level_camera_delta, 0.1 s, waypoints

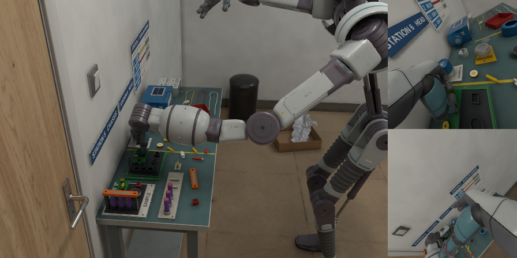R 71 434 1591, -53 51 -67, -62 30 72, 119, tips 21 -14 152, 30 130 154, 6 130 155. L -228 972 1419, -1 100 -1, 39 -1 -92, 2, tips 24 -41 133, 27 -73 135, 9 -54 86. Base. Camera 1807, 0 52 85, 100 1 0

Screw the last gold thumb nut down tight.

R499500500500500500500 L500501501501496499501t500501500i500499500m500500500 B500500500
